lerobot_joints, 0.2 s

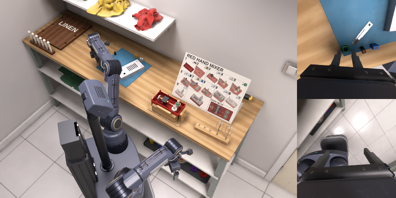R joints -41 -12 -21 108 -23 91 22, 295 -241 68, 0 0 -100, -1 -100 0, 110. L joints 36 17 -71 65 21 88 -93, 86 676 40, 0 0 -100, 13 -99 0, 33. Torso joints 298. Base. Camera 17 -838 1484, 17 60 -79, 95 -30 -2
{"right_j1.pos": -41.0, "right_j2.pos": -12.3, "right_j3.pos": -20.7, "right_j4.pos": 107.7, "right_j5.pos": -22.8, "right_j6.pos": 91.2, "right_j7.pos": 22.5, "right_grip.pos": 100, "left_j1.pos": 35.8, "left_j2.pos": 17.4, "left_j3.pos": -71.4, "left_j4.pos": 65.3, "left_j5.pos": 20.9, "left_j6.pos": 88.3, "left_j7.pos": -92.9, "left_grip.pos": 30, "t1.pos": 298.4, "forward.pos": 0.0, "left.pos": 0.0, "turn_left.pos": 0.0}

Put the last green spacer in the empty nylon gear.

{"right_j1.pos": -41.0, "right_j2.pos": -12.3, "right_j3.pos": -20.7, "right_j4.pos": 107.7, "right_j5.pos": -22.8, "right_j6.pos": 91.2, "right_j7.pos": 22.5, "right_grip.pos": 100, "left_j1.pos": 35.4, "left_j2.pos": 17.2, "left_j3.pos": -71.5, "left_j4.pos": 65.5, "left_j5.pos": 20.6, "left_j6.pos": 88.2, "left_j7.pos": -92.7, "left_grip.pos": 30, "t1.pos": 298.4, "forward.pos": 0.0, "left.pos": 0.0, "turn_left.pos": 0.0}
